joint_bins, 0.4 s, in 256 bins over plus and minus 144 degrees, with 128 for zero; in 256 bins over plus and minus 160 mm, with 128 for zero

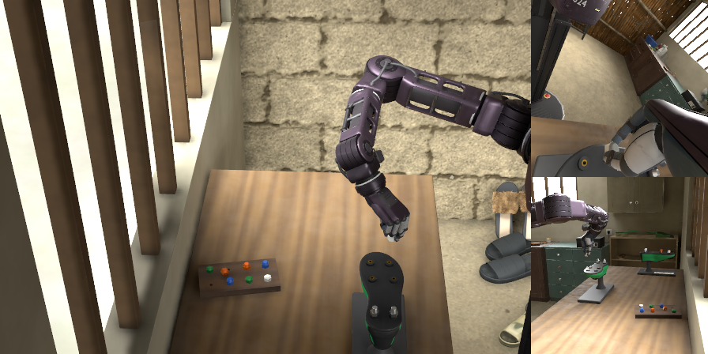R joints 113 57 -115 104 136 -67 -71, 418 -160 238, 0 1 -100, -26 97 1, 5, tips 14 26 104, 14 48 105, 6 38 52, -8 36 47, -18 35 43. Torso joints 673. Base. Camera 1427 904 1451, -44 -68 -59, -83 56 -3

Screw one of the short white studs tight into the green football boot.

123 122 128 122 129 117 107 0 128 128 128 128 128 128 128 128 128 128 128 128 128 128 128 129 128 128 128
